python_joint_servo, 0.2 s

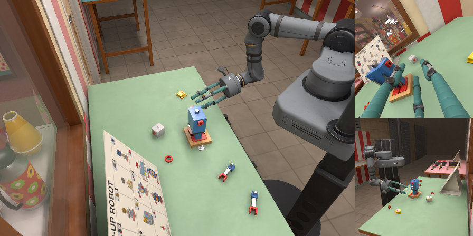R joints 74 -84 86 105 94 100 -48, 489 164 95, 38 90 -23, 92 -36 14, 51. Torso joints 839. Base. Camera -81 849 881, 51 -49 -71, -72 -70 -3
arm.servo_j([1.292, -1.473, 1.509, 1.830, 1.647, 1.739, -0.843])
arm.gripper.move(0.051)
torso.move(0.839)
base.move(0.000, 0.000, 0.000)

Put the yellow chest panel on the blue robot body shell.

arm.servo_j([1.171, -1.305, 1.301, 1.876, 1.665, 1.327, -0.631])
arm.gripper.move(0.057)
torso.move(0.838)
